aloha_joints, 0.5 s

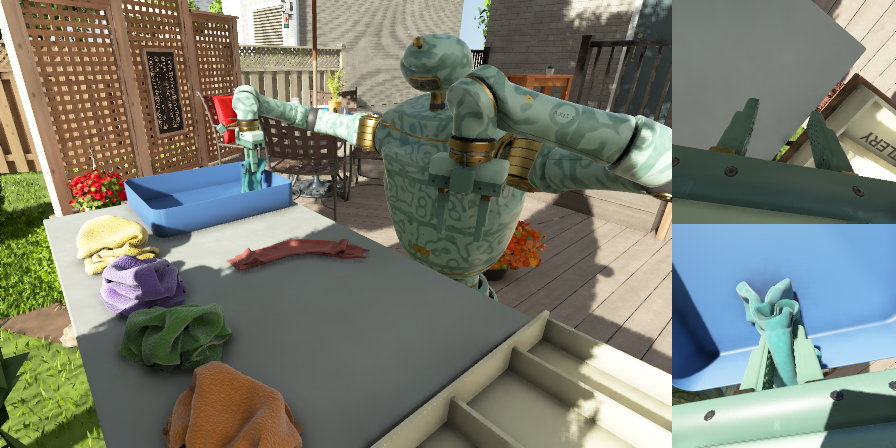R joints 118 95 -83 107 -137 136 -39, 410 -524 903, -2 0 -100, 1 -100 0, 19. L joints 135 65 -90 120 161 -131 127, 444 288 972, 0 0 -100, -35 94 0, 50. Torso joints 150. Base. Camera 975 620 1232, -58 -72 -39, -78 62 1
[2.364, 1.126, -1.574, 2.102, 2.805, -2.295, 2.224, 0.46, 2.056, 1.653, -1.441, 1.859, -2.390, 2.380, -0.685, 0.17, 0.150, 0.000, 0.000, 0.000]

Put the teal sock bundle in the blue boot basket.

[2.364, 1.126, -1.574, 2.102, 2.805, -2.294, 2.224, 0.46, 2.060, 1.646, -1.405, 1.779, -2.377, 2.432, -0.777, 0.16, 0.150, 0.000, 0.000, 0.000]
